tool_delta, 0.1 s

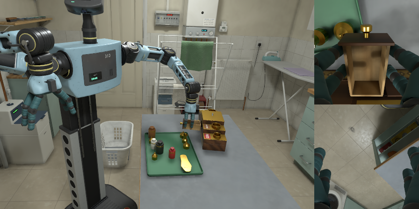R -313 314 594, 0 100 0, 61 0 80, 112, tips 19 -66 131, 19 66 131, -19 66 131, -19 -66 131. L 209 628 1151, -1 100 0, 13 0 99, 52, tips 19 34 131, 19 -35 131, -19 -34 131, -19 34 131. Base. Camera 707, 1 41 91, 100 -4 0

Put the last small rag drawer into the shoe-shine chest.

R500500500 L498502510499499497486t500484497i500526494m500526494r500476494
